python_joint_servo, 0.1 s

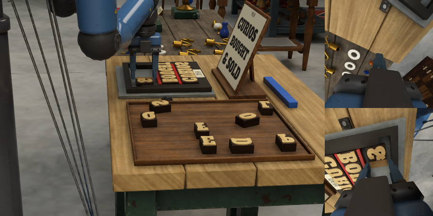R joints -41 0 105 0 -105 156, 347 15 42, 0 0 -100, -91 42 0, 54. L joints 11 12 97 0 -109 -109, 495 299 81, 0 0 -100, -99 13 0, 0. Torso joints 739. Base. Camera -422 -1330 536, 49 79 -36, 85 -52 2
right.servo_j([-0.710, -0.003, 1.828, 0.005, -1.824, 2.717])
right.gripper.move(0.054)
left.servo_j([0.199, 0.206, 1.696, 0.000, -1.900, -1.900])
left.gripper.move(0.000)
torso.move(0.739)
base.move(0.000, 0.000, 0.000)

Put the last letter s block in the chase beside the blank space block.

right.servo_j([-0.689, -0.022, 1.925, 0.005, -1.902, 2.679])
left.servo_j([0.198, 0.206, 1.698, -0.001, -1.901, -1.899])
